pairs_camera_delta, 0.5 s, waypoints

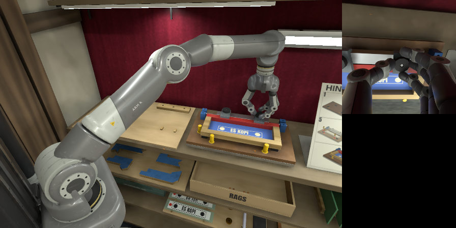R 374 -11 874, 9 84 53, 94 10 -32, 27, tips 0 -20 174, 30 10 174, 0 31 179, -30 11 174. Camera 582, -5 -84 -54

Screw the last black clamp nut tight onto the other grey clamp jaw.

position x=+1 y=+0 z=+1 rotation rx=+1.0 ry=+18.3 rz=+12.1 grip=-15 thumb thumb_x=+0 thumb_y=+17 thumb_z=-7 index index_x=+0 index_y=-1 index_z=+0 middle middle_x=+0 middle_y=-29 middle_z=-9 ring ring_x=+0 ring_y=-2 ring_z=-1
